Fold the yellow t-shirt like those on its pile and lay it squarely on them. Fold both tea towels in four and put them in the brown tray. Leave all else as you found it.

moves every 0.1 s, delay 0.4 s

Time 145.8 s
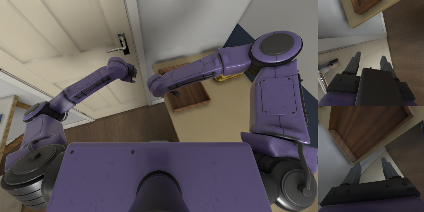C566 R507637341512585551481552417060e575551311 L461637366512585551480553417060e390599285 E500566

B445500496
B445500496
B452500497
B466500499
B484500499
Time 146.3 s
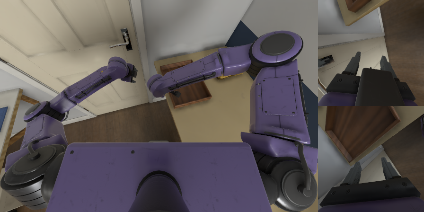C566 R507638340513586550480552417060e575551308 L461638365512585550480552417060e390599282 E500566

R499502504 B496500496
B501500491
B501500483
L501499499 B501500474
R501499498 L502498498 B500500465
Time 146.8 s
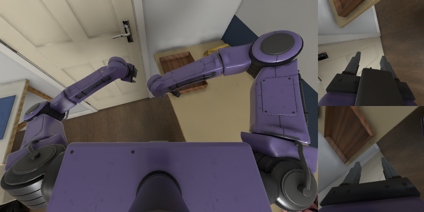C566 R507637342512585551480553417060e574551312 L461637366512585552480553418060e390599286 E500566

B499500457
R502500500 B499500449
B500500442
L501500500 B500500435
B500500430
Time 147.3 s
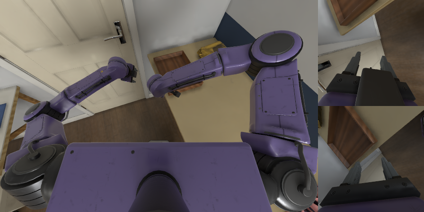C566 R507637341513585551480552417060e574551311 L461637366512585551480553417060e390599285 E500566

R501500500 L502500500 B500500424
B500500420
B500500416
B500500414
L500499500500501500500 B500500411
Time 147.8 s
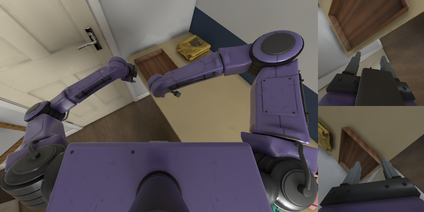C566 R508637341513585551480552417060e577551308 L461637366512585551480553417060e392599288 E500566

B500500410
B500500409
L501500499 B499500410
B499500411
B500500413
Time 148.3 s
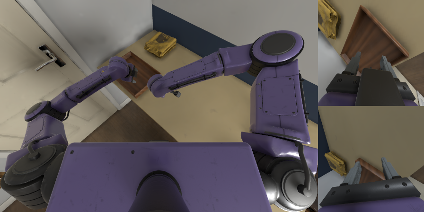C566 R508637341512585551480552417060e575551310 L461637366512585551480552417060e391599285 E500566

L500499499 B500500416
B500500420
B500500425
B500500430
B500500436
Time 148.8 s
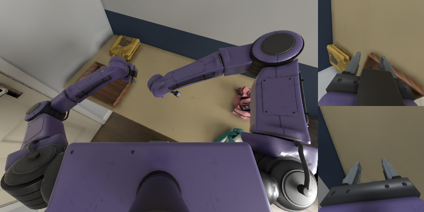C566 R508637341512585551480552417060e577551308 L462637366513585551479552417060e392599288 E500566

L499500499 B499500443
B500500450
B500500457
B500500465
R499500500 L499500500500499500500 B500500473
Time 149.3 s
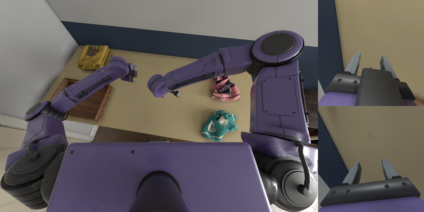C566 R508637341512585551480552417060e576551309 L461637366512585551479552417060e391599287 E500566

B500500482
B500500490
R498500500 L498500500
hold
hold
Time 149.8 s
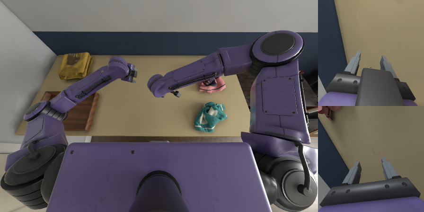C566 R507637341512585551480552417060e575551310 L461637366512585551479552417060e390599285 E500566

R500500500
hold
hold
B500500499
B500500492
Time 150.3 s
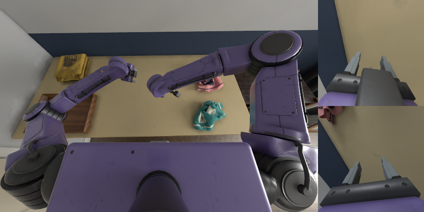C566 R507637341513585551480552417060e574551310 L461637366512585551480553417060e390599285 E500566

B500500480
L501500500 B500500464
R502500500 B500500451
L503500500 B500500439
R502500500 B500500431
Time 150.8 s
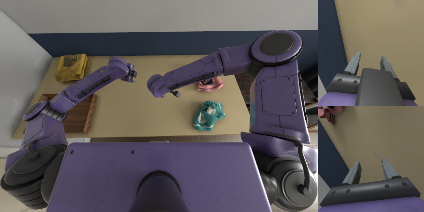C566 R507637341513585551480552417060e575551310 L461637366512585551480553417060e391599286 E500566

L502499500 B500500424
B500500420
R501500499 B500500418
L501500500 B500500420
B500500424
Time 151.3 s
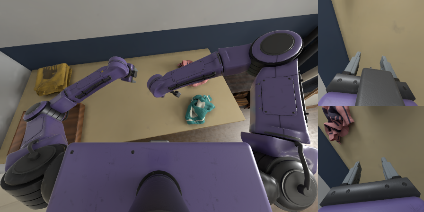C566 R507637341513585551480552417060e577551308 L461637366512585551480552417060e392599288 E500566

B500500431
B500500440
R499499500 B500500452
L498499499 B500500465
B500500479
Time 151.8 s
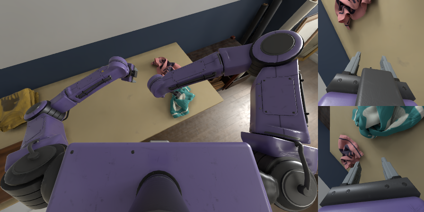C566 R507637341512585551480552417060e574551310 L461637366512585551480552417060e390599285 E500566

R498500500
L498500500
hold
hold
hold
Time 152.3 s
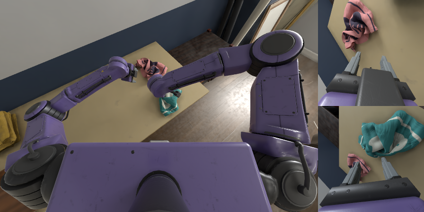C566 R507637341512585551480552417060e574551310 L461637366512585551480552417060e390599285 E500566

hold
R505499502497494499497 L508500490497496500500
R509499504495488498500 L515501481494491499497
R513498506492482497500 L522501473492488498500
R515499506492481497500 L525500471492487499500e513504511
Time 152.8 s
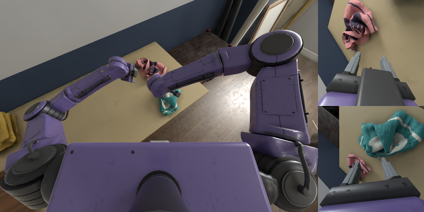C566 R507637341513585551480552417060e574551310 L461637366512585551480552417060e390598285 E500566

R515498507492481497500 L524500470491487499500e516505512
R514498506492481497496 L524501470491487499496
R514498506492481497500e526508492 L522501471491487498500
R514498506492482496500e522508493 L523501471491488498500
R515498506492482496500 L524500471491488498500
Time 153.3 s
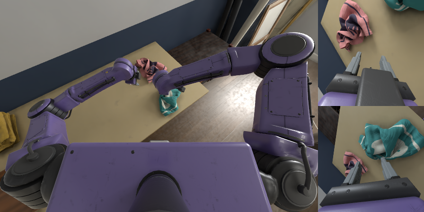C566 R511637343506589545499545411057e584552308 L468637357507589545493545411057e394599289 E500566

R515498506492482497497 L524501471491487499497
R515498505491481497500 L523501471492487499500e518499513
R514498505491481497500 L523501471491487499500e519499513
R514498505492481496500 L524501470491487498500e519498512
R514498505492481497497 L524500471491487498497e519495513
